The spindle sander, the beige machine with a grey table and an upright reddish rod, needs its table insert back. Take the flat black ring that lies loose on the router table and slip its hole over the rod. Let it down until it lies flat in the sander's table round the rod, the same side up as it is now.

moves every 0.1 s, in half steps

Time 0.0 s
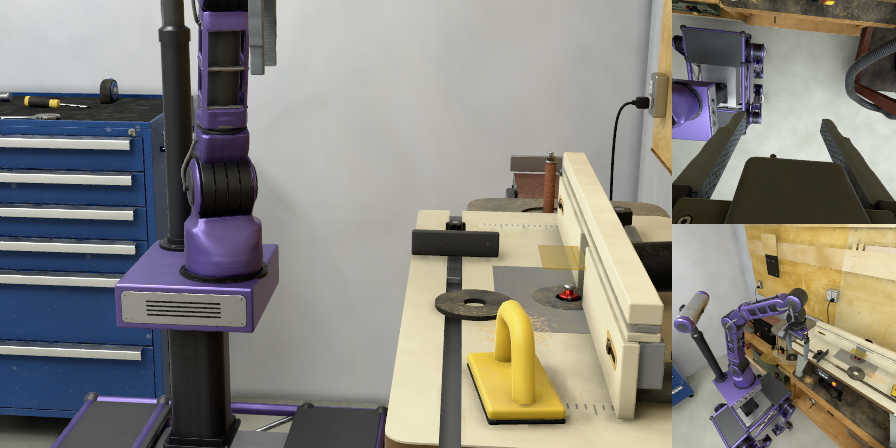C516 R477548609500600501489501401080e456522686

hold
R511506492497504496500
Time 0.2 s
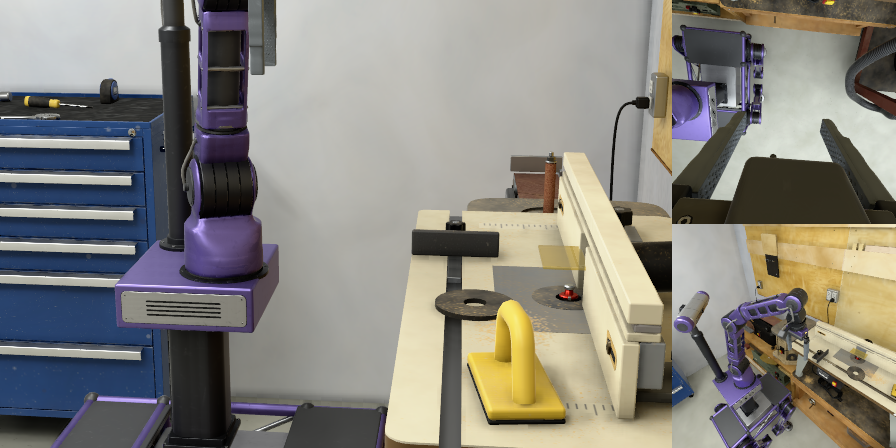C516 R477548609501600500488500401080e456522686

R526514479494512491493
R545526461491520483500
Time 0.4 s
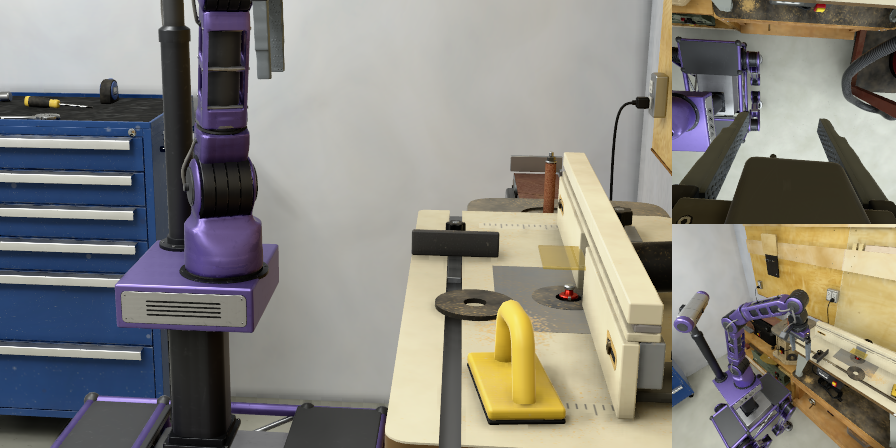C516 R481550606505600498483498402073e457522686

R561540445485526476494
R570548440482530473500
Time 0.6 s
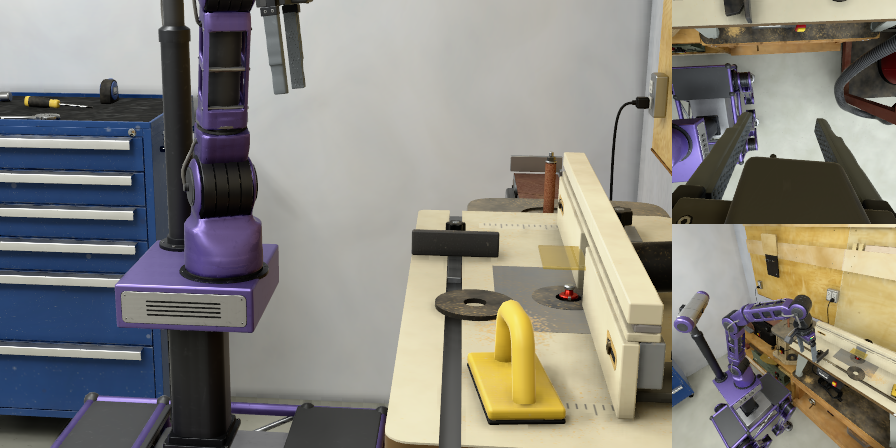C516 R488555600513599491472495404068e457522685

R574550439482530471495
R572552439484530471500
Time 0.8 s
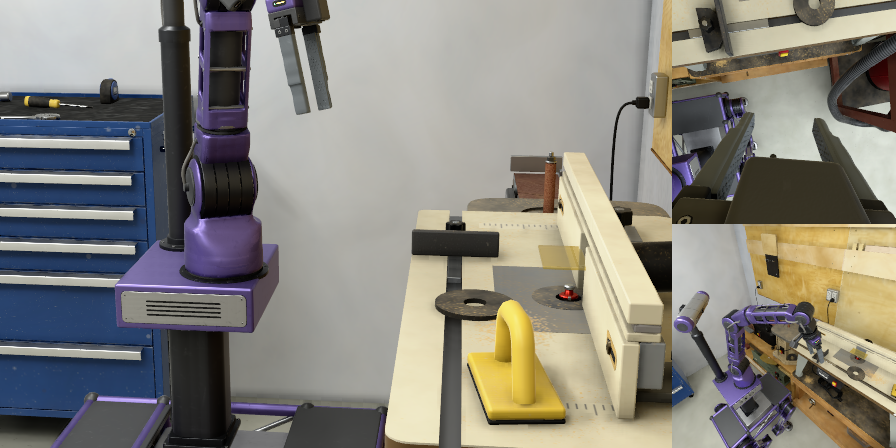C516 R496561593522596483461493408063e457522686

R570556441484530472495
R568558442483528475500
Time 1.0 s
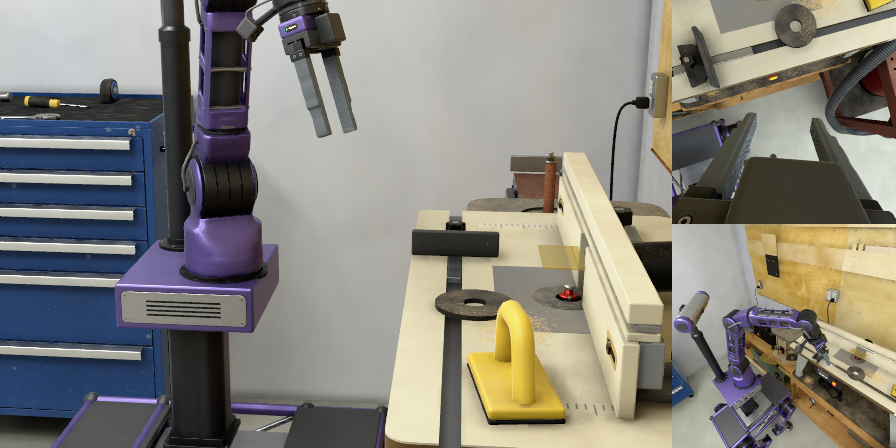C516 R503567587529592475450493414058e458522686

R568562442483528475494
R567566444482528473500
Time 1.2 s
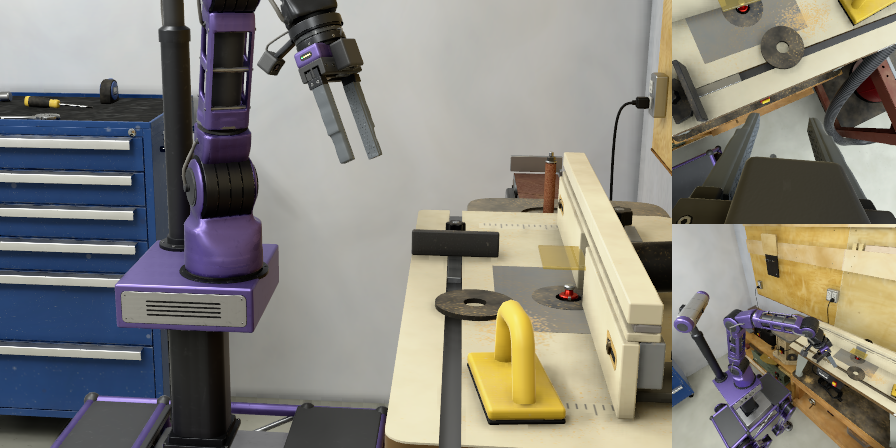C516 R511574580534588466440493420052e459523685

R563570449482528473495
R562572453485528474500
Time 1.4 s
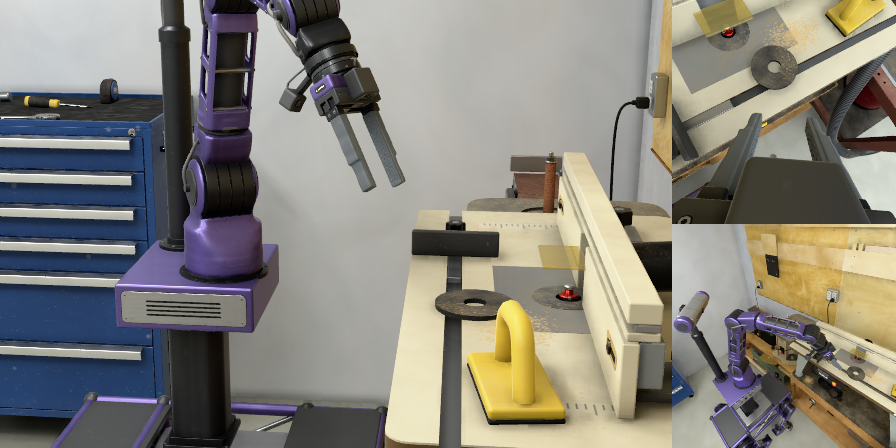C516 R517582575539582457431495428047e460523684

R560574452486526478500
R559574448486522482500
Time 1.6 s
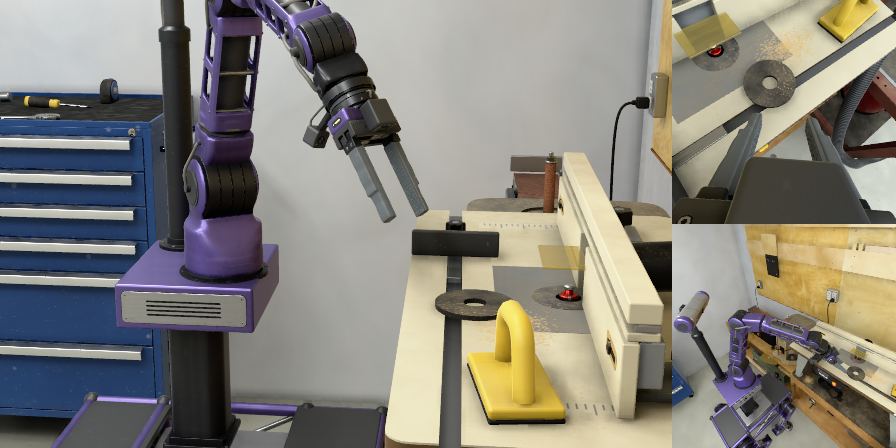C516 R524590570540577450424497435047e462524682

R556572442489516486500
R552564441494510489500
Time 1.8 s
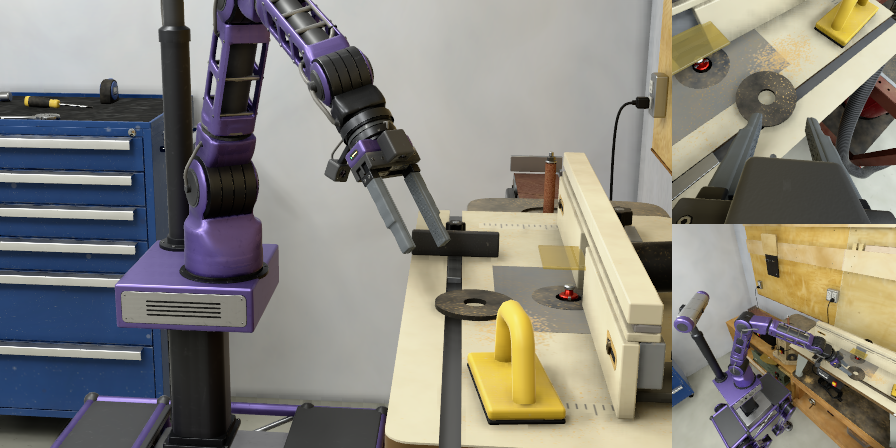C516 R530598563541573445421498439047e466526676

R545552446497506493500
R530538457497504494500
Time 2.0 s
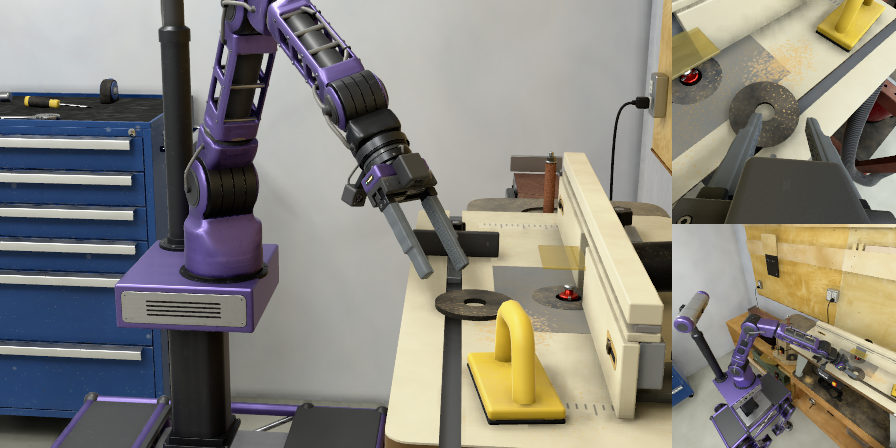C516 R534603558541572444420500441047e470530670

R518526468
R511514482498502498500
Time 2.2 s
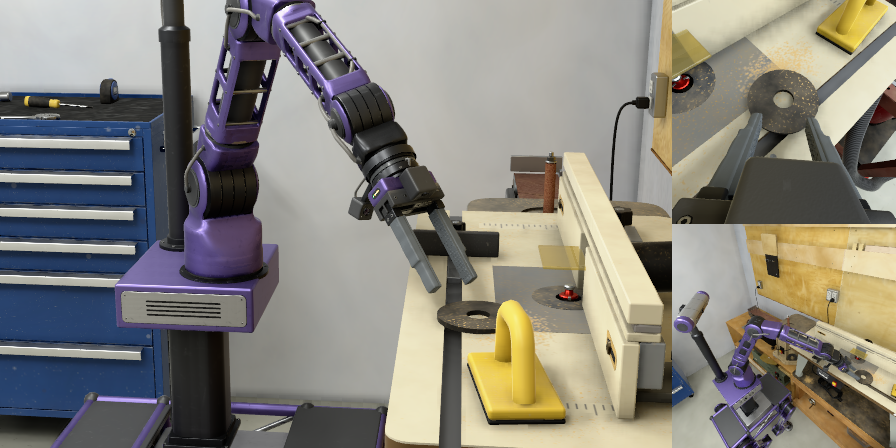C516 R536606554542571443419500441047e472532666

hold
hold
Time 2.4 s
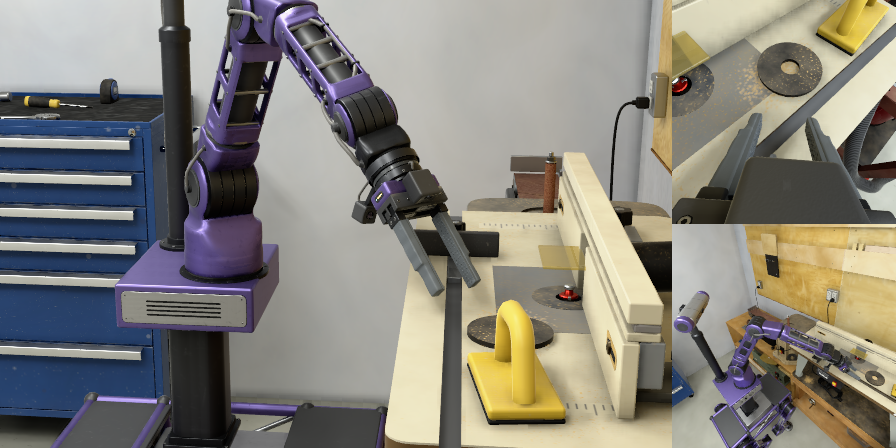C516 R536606554541570442419500442047e473532666

hold
R499500496
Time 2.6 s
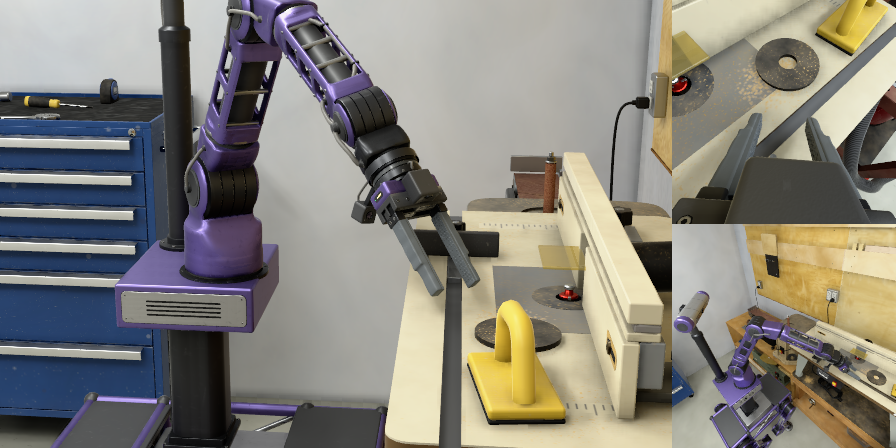C516 R536606554541570442419500442047e472532666

R505500485
R512502469
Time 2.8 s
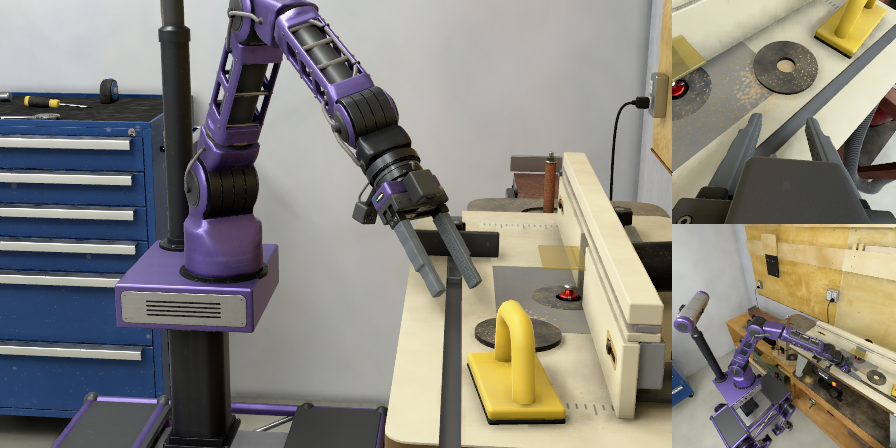C516 R537606552542571443419500442047e473533665

R519504449
R522504437
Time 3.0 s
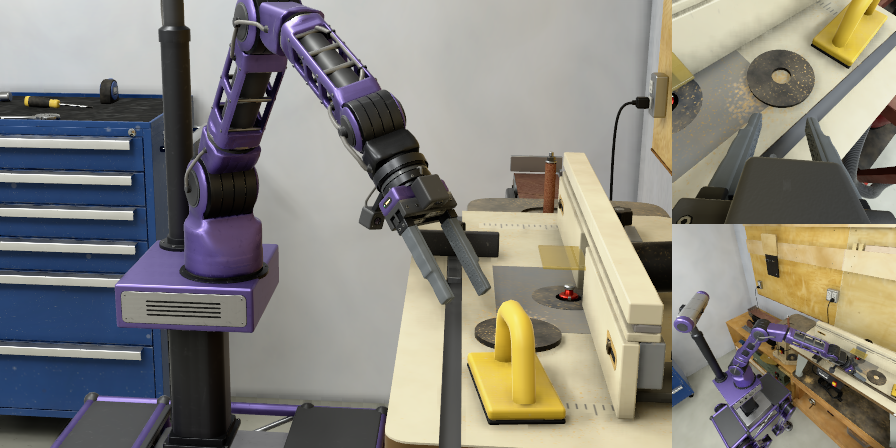C516 R539606546541571443419500442047e475536661

R523506430
R523506430
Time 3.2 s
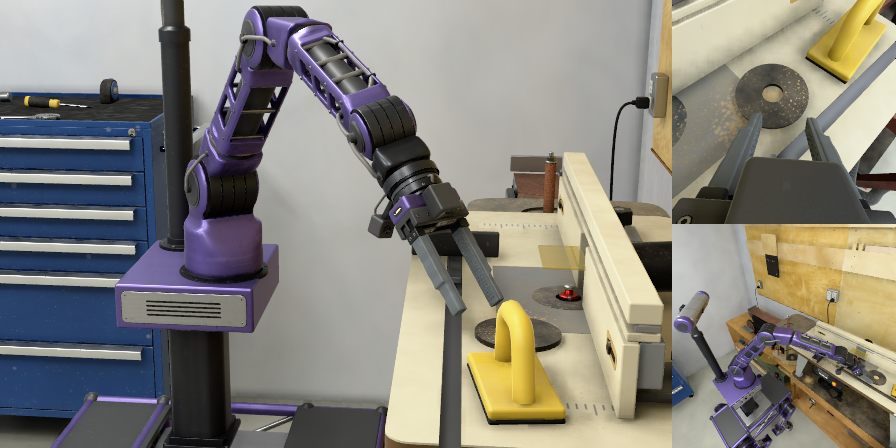C516 R542607538541571443419500441047e478542654

R520504437
R518502448
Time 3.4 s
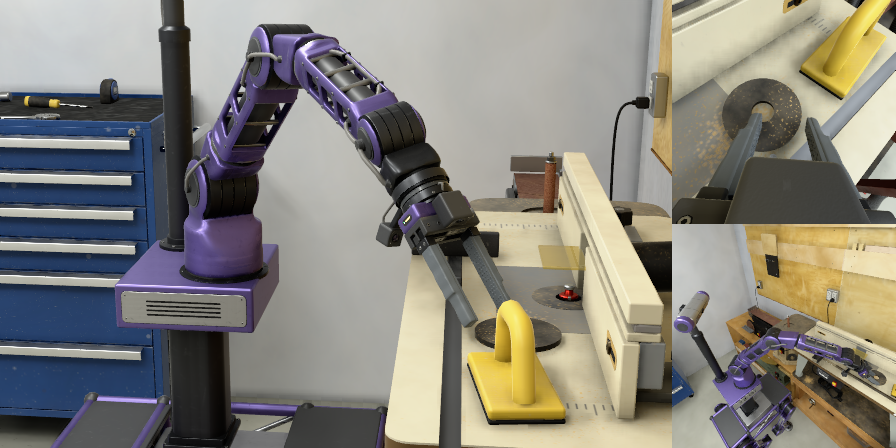C516 R544608532541571443419500441047e481548649

R515500462
R510502476
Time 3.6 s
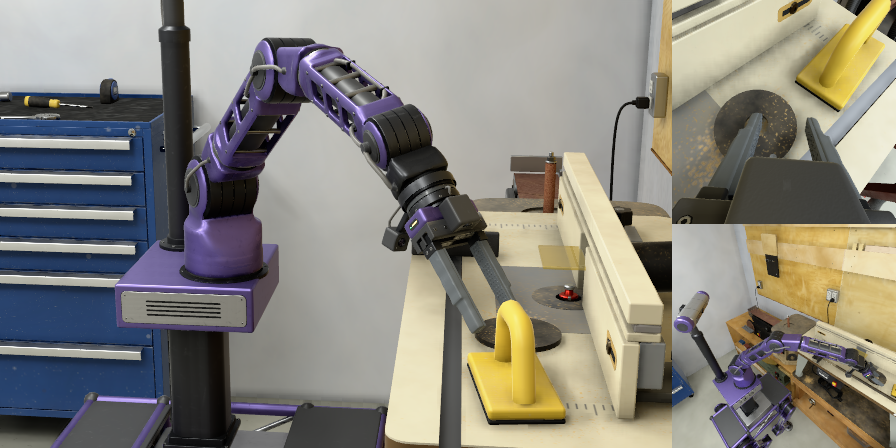C516 R546608528541571443419500441047e482552645

R504502489
hold
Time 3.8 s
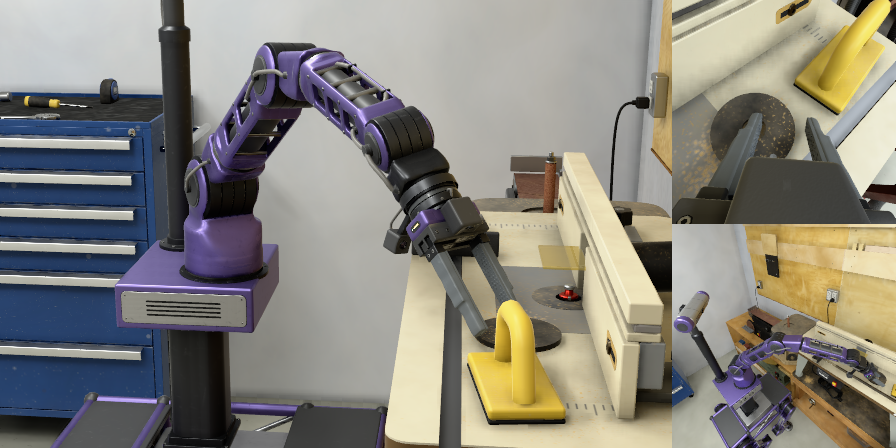C516 R546608527541571443419500441047e483554644

hold
hold
R500504502
